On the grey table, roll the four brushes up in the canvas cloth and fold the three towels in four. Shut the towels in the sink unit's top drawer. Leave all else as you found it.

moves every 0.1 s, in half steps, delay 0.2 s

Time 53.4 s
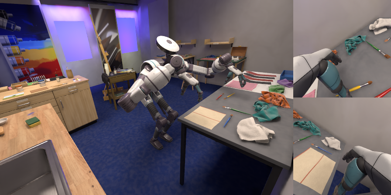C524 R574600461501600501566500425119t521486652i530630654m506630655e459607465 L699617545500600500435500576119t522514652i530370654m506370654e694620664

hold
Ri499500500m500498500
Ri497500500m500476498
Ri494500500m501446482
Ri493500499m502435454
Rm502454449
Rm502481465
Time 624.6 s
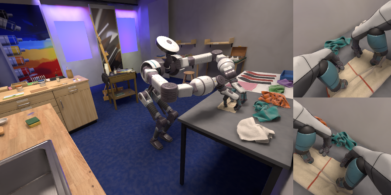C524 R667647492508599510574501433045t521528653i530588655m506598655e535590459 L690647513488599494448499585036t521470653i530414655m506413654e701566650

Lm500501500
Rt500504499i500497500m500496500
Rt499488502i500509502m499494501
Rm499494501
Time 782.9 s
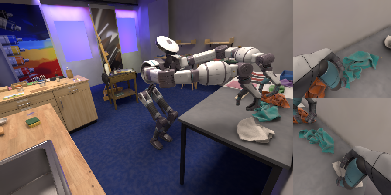C524 R654616442479596519580529447039t521528653i530588655m506588654e530565459 L721617484475596510428474564026t522464652i530418654m506417654e693550609

R460494499502490496500 L462506477486468501500
R462494501504490496500 L463508479486470501500t500501500
R462494501504490494500 L463508479484470501500
R460494499502490494500 L465508481484470499500
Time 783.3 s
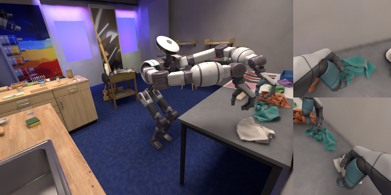C524 R644615442481596519585526454039t521528653i530588655m506588654e518567456 L712618478474596492414481547032t521468653i530416655m506416655e693547610

R460494501502488496500e454502497 L465510481484470497500e491482489
R460496501504488496500 L467514482486470493500
R462494501504490494500 L467518484486470493500
R462496499502490494500 L469522484486470493500
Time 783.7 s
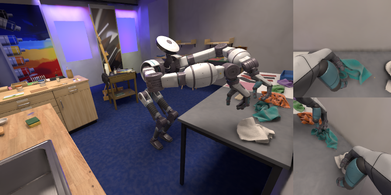C524 R637613442483597519589524462039t521528653i530588655m506588654e508568455 L704620473479595475405487529032t521468653i530416655m506416655e692544608

R462494501502490496500 L471524484486468493500
R460494501502490496500 L471528484486468493500
R460494501502490496500 L471530486487470491500e485504459
R462494499502490496500 L473532486487470491500e483506455
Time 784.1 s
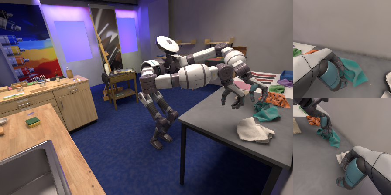C524 R630612442485597520592521468039t521528653i530588655m506588654e501570455 L699624469489593464401493511032t521468653i530416655m506416655e690544604

R466494500502490496500 L479528488488474493500e485508459
R472496500504492496500 L485526491490478495500
R480500503502494498500 L490520495492482495500
R488498501502496498500 L492514495494488498500e499522484
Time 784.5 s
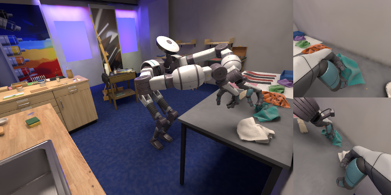C524 R621611443487597520595518476039t521528653i530588655m506588654e491572455 L694630466504588453401499489032t521468653i530416655m506416655e687547594

R494498500 L496506498e503520492
L500502500500498500500
L500500500
hold
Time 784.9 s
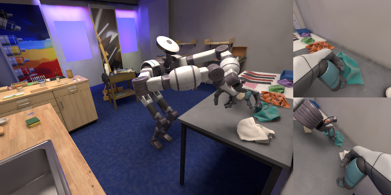C524 R619611443488597521596517479039t521528653i530588655m506588654e489573455 L693633465509587451402500482032t521468653i530416655m506416655e687550592

hold
hold
L500512498510496503500t500497500i500503500m500503500
L500524494520490503500t500495499i500504499m500502499
L499532492524488506500t500499500i500502500m500501500
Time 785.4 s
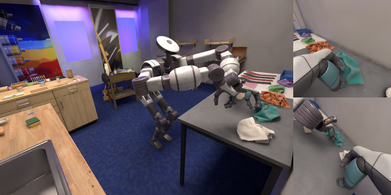C524 R619611443488597521596517479039t521528653i530588655m506588654e489573455 L693633465509588453402500481030t521468653i530417655m506417655e686550591

L499530490522488506500t500499500i500502500m500501500
L501526492514492503500t501493499i500505499m500503500
L500524494506498500500t500501500i500501500m500501500e489508479
L504524496t500502500i500498500
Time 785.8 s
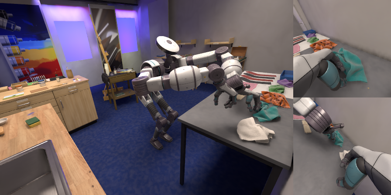C524 R619611443487597521596517478039t521528653i530588655m506588654e489573455 L693639464509594466404500473025t521465653i530420655m506418654e683552583

L504520494t499503501
L503516490
R500500500 L501508484
L499502480
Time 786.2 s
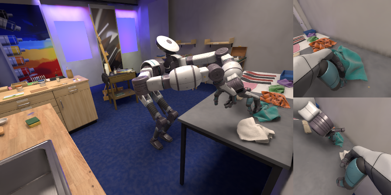C524 R619611443487597521596517479039t521528653i530588655m506588654e489572455 L694644463509594467404500473025t521465653i530419654m506419654e681555580

L499502482
L501500482
L501500482
L499500484
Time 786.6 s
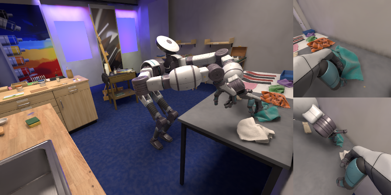C524 R618611443488597521596517478039t521528653i530588655m506588654e489572455 L694645459509594467404500473025t521465653i530419654m506419654e679557576

L497500486
L497500486
L497500486
hold
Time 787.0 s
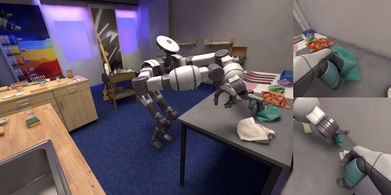C524 R619611443487597521596517479039t521528653i530588655m506588654e489572455 L693645456509594467404500473025t521465653i530419654m506419654e678558574

hold
L498500500
hold
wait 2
Lt500497500i500501500m500502500
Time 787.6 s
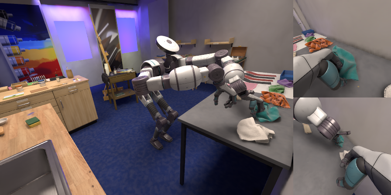C524 R619611443488597521596517479039t521528653i530588655m506588654e489572455 L693645455509594467404500473025t521465653i530419654m506419654e677558573

Lt500494500i500504500m500505500
hold
Lt500495500i500504500m500505500
Lt500496500i500504500m500505500
Lt500496500i500504500m500505500
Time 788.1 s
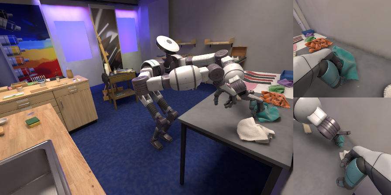C524 R619611443488597521596517479039t521528653i530588655m506588654e489572455 L693645454509594467404500473016t521460653i530423654m506424654e677558573

Lt500495500i500505500m500505500
Lt500495500i500505500m500505500
Lt500495500i500505500m500505500
Lt500495500i500505500m500505500
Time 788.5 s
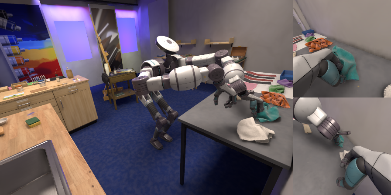C524 R619611443488597521596517479039t521528653i530588655m506588654e489572455 L693645454509594467404500473005t521454653i530428655m506430655e677558573

Lt500495500i500506500m500506500
Lt500493499i500507499m500506499
Lt500496499i500508499
Lt500488496i500508497
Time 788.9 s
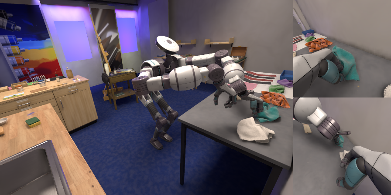C524 R619611443488597521596517479039t521528653i530588655m506588654e489572455 L693645454509594467404500473000t522453655i530432656m506435656e677558573

Lt502476492i499515494m501508496
Lt503464486i499521490m501511494
Lt504462484i499521490m501511494
hold
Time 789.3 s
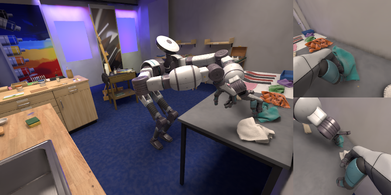C524 R619611443488597521596517479039t521528653i530588655m506588654e489572455 L693645454509594467404500473000t520453655i528434656m506438655e677558573

Lt505464485
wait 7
L500482506500502500500e503482508
L499464512500506500500e507468521
L499452516500508500500
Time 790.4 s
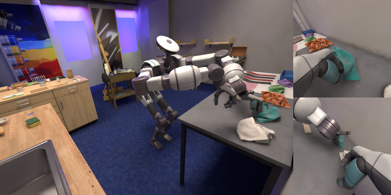C524 R619611443488597521596517479039t521528653i530588655m506588654e489572455 L693645455509594467404500473000t520452654i525433655m506437655e677557573

L499454518500508500500
L499454516500508500500
L499458512500508500500
L499474508e503478516
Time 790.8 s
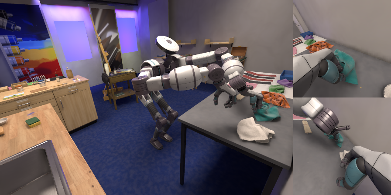C524 R618611443488597521596517479039t521528653i530588655m506588654e489572455 L693637457508594467402500478000t520452654i525433655m506437655e679552578

L500490504e499486508
L500498500e500498502
Le500502500
hold
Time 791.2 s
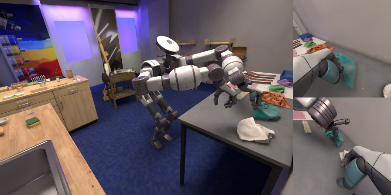C524 R618611443487597521596517479039t521528653i530588655m506588654e489572455 L692631459507594466402500481000t520452654i525433655m506437655e680548581

hold
hold
hold
L500500500
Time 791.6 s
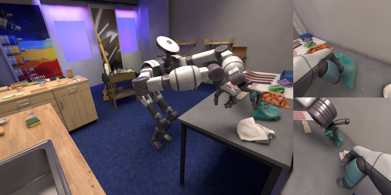C524 R619611443488597521596517479039t521528653i530588655m506588654e489573455 L692631459507594466402500481000t520452654i525433655m506437655e680548581

L500492502500502500500
L500482504500506498500
L501466508500508496500
L501454510500510496500
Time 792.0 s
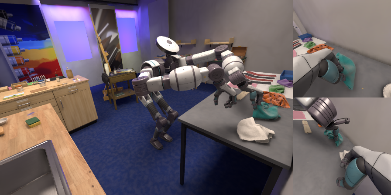C524 R619611443488597521596517479039t521528653i530588655m506588654e489573455 L692630459506594466402500482000t520452654i525433655m506437655e680548582

L499442514502514494500e504462530
L499436516502516494500e504458534
L497430518501518492500e505456540
L496432522501518492500e507462543
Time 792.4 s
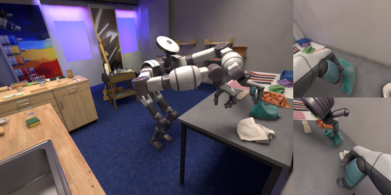C524 R619611443488597521596517479039t521528653i530588655m506588654e489572455 L692618462507594467400505492000t520452654i525433655m506438655e682541588

L494432522503518492500e511474545
L496432522502518494500e519496545
L494434522502518494500e519496547
L494432524500518494500
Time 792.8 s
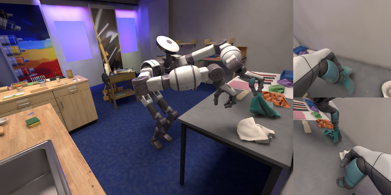C524 R618611443488597521596517479039t521528653i530588655m506588654e489572455 L692605466508594467401510504000t520452654i525433655m506438655e683536595

L490430523501518492500e515496541
L488432523501518492500e517504541
L488438525499516492500e523520542
L490436525495514492500e521514546
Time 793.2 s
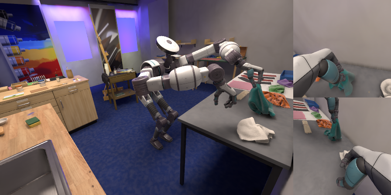C524 R618611443488597521596517479039t521528653i530588655m506588654e489572455 L690590471509594466403516517000t520452654i525433655m506438655e686534605

L488438527494514494500e517510543
L486434531494514494500e517514543
L484436533495514492500e515512543
L482438531495514492500e515514541
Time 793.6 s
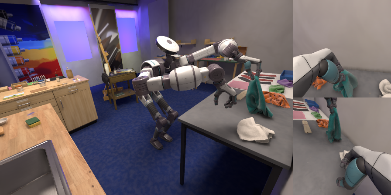C524 R619611443487597521596517479039t521528653i530588655m506588654e489572455 L688577476511592463406522526000t520452654i525433655m506438655e690537613

L482440531494514494500e515516541
L481442535494514494500
L479442535495514492500
L477440536495514492500e507504539
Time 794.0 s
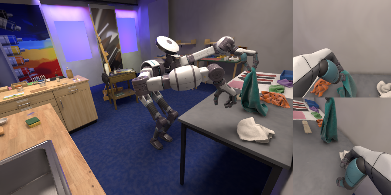C524 R619611443488597521596517479039t521528653i530588655m506588654e489572455 L684564483512590458410528534000t520452654i525433655m506438655e693540622

L475442536494514494500e512520533
L479446537494514494500e508512535
L480452533494512494500e502496534
L482458529496510494500
